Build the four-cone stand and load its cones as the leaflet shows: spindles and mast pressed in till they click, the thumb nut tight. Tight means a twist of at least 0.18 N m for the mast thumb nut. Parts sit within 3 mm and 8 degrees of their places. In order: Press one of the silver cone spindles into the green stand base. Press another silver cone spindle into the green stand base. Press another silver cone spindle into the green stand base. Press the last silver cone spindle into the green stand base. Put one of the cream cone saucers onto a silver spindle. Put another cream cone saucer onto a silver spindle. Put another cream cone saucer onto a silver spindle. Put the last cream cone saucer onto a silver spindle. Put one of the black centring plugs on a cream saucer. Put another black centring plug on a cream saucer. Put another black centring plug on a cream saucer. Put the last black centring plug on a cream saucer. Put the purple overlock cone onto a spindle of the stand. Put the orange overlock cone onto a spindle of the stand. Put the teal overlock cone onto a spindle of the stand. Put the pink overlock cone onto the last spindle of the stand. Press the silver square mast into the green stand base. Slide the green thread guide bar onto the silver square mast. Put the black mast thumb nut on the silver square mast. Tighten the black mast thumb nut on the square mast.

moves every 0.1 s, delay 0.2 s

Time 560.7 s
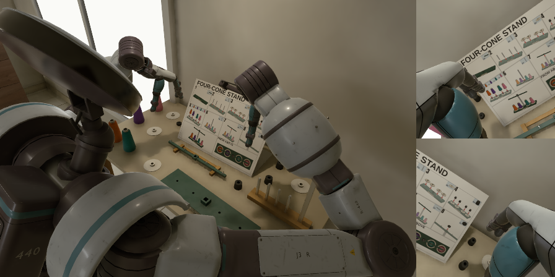C538 R544623420500600500565500576119t521486652i530630654m506630655e586628320 L458632481499600500435499424119t521514652i530370654m506370654e360655481

hold
R500498500 L500498500
R500494500e501490497 L500494500e498493500
R500489500e501481494 L500489500e497487499
R500483499e500475493 L499483499e496481499
R499479499e500473494 L499479499e497478499
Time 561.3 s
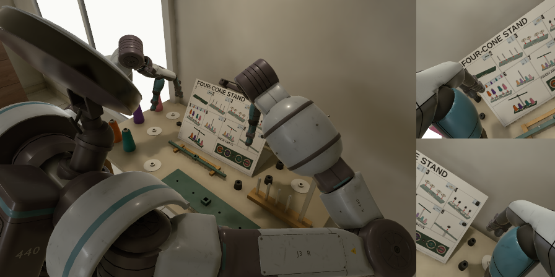C538 R544622420500600500565500576119t521486652i530630654m506630655e586626320 L458630481499600500435499424119t521514652i530370654m506370654e360654482

R500475500e499470495 L500474500e499475500
R500471500e499468496 L500471500e501473501
R500473500501500500500e499470496 L500473500e500474500
R500476500e499473496 L500477500e498476499
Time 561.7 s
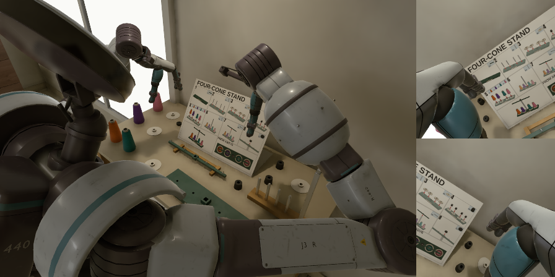C538 R544612420500600500565500576119t521486652i530630654m506630655e586615318 L458621481499600500435499424119t521514652i530370654m506370654e359645481

R500478500e499475497 L500478500501500499500e498478498
R500479500e499477497 L500479500e498479498
R500480500e498478497 L500480500e498479498
R500479500e498476497 L500479500e498477499
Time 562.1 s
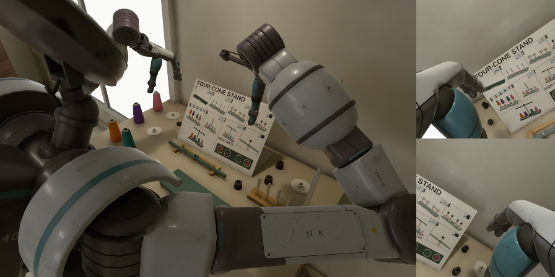C538 R544601420500600501565499576119t521486652i530630654m506630655e585603316 L458610481500600500435500424119t521514652i530370654m506370654e359634481

R500479500e498476497 L500479500e499477499
R500480500e498477496 L500480500e499479498
R500479500e498476496 L500479500e499478498
R500478500e498475496 L500478500e498477498
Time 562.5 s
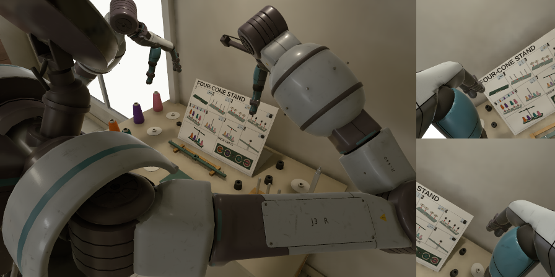C538 R544593420500600501565499576119t521486652i530630654m506630655e585593315 L458602481500600501435500424119t521514652i530370654m506370654e358625481

R500479499500500499500e498476495 L500479500e497477497
R500478499e497474495 L500478500e497476497
R500477500e497473494 L500478500e497475496
R500477500e497473494 L500477500e496475496
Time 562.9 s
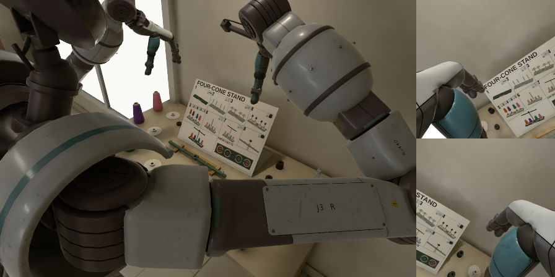C538 R544584420501600501565498576119t521486652i530630654m506630655e584583314 L458593481500600500435501424119t521514652i530370654m506370654e358615480

R500478500e496473493 L500478500e496475495
R500478500e496472492 L500478500e495474495
R500479500e495472492 L500478499e495474494
R500481500e494474491 L500481500e494476493
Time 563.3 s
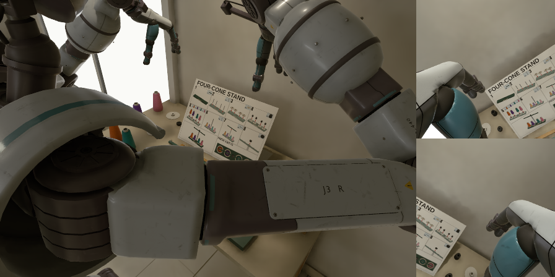C538 R544574420501600501565499576119t521486652i530630654m506630655e582571312 L458583481500600500435501424119t521514652i530370654m506370654e356605478

R500487500e494476489 L500486500500500500500e492478491
R500492500500500501500e494481490 L500493501e491483491
R500499501e496491494 L500499501499500501500e495492494
R501503501 L500503500
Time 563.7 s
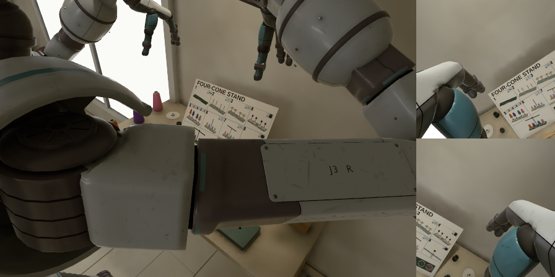C538 R544567420501600501565499576119t521486652i530630654m506630655e579558307 L458575481500600500435500424119t521514652i530370654m506370654e353593474

R501502501500500500500
hold
L500496500
hold
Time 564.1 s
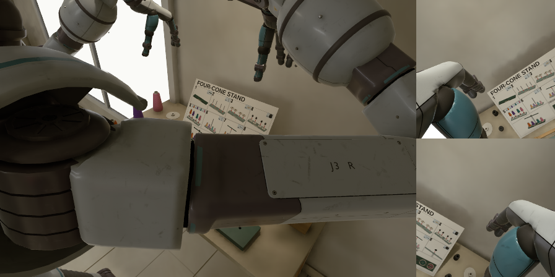C538 R544568420500600500565500576119t521486652i530630654m506630655e579558306 L458577481499600499435499424119t521514652i530370654m506370654e352593474

B496502496
B486508484
B472516469
B460523455
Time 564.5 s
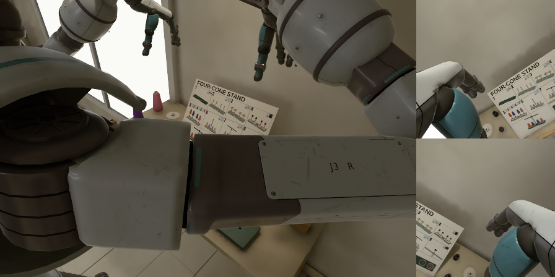C538 R544568419500600500566500575119t521486652i530630654m506630655e578558306 L459577480499600499434499425119t521514652i530370654m506370654e352593474

B454526449
B454526449
B461523456
B473516469
